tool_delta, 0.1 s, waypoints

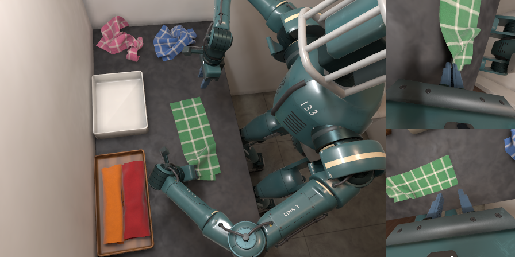R 88 895 601, -16 99 -3, -16 1 99, 37. L 60 1017 291, 50 82 29, 84 -54 7, 3. Camera 1063, 5 91 42, 100 -6 0

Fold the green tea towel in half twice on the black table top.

R500500500500501500500 L497495500498499499502
